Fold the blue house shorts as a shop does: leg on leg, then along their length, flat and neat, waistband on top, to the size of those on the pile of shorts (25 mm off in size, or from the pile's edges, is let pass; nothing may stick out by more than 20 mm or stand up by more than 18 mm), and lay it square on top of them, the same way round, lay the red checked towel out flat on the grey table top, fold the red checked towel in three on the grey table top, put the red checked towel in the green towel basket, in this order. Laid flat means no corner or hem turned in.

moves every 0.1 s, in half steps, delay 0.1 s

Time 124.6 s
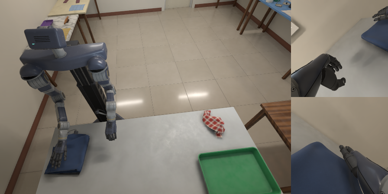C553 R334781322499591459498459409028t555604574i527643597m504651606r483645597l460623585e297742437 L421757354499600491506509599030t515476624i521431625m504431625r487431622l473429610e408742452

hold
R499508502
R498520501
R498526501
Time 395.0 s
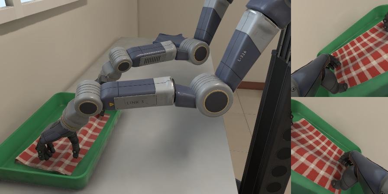C527 R455618459499600497402500518061t515509625i521585625m504585625r488584622l473587609e552571491 L445618400501600504598500481060t515491624i521416626m504416625r488416622l472413609e547569398

R502492500m500499501
hold
hold
R500502502500502500500t500504500i500496500m500496500r500496500l500496500 L496500502t500496500i500504500m500504500r500504500l500504500
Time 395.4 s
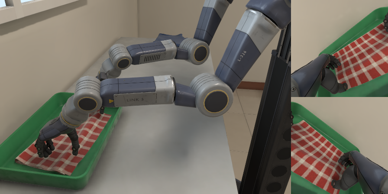C527 R455617458499600497402500518060t515509625i521584625m504585626r488584622l473587609e552571491 L445617401501600504598500481060t515491624i521416626m504416625r488416622l472413609e547569398

R496506500i500498500m500499500 L490500504500502500500t500494500i500502500m500501500
R494508498500502500500t500512499i500494500m500497499 L486504506500504500500t501486499i500506500m500503500
R496512500t500502500i500499500 L484506506t500497500i500501500m500501500
R496514500500502500500t500510499i500493499m500495499 L486510506500504502500t500491499i500506499m500504500
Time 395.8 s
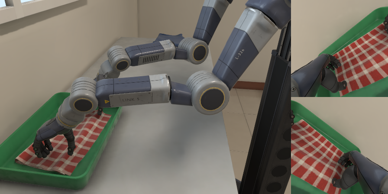C527 R453619458499600497402500520048t515518624i521580625m504582625r488581622l473583609e551570490 L442618401501600504598499480046t516481624i521420626m504419625r488419622l472417609e544567397

R498516500500504500500t500496500i500501500m500499500 L488514506500504502500t499506501i500499500m500501501
R500516500i500501500 L492518504500502500500i500499500
R502518502 L494520502m500499500
R502518502 L496520502
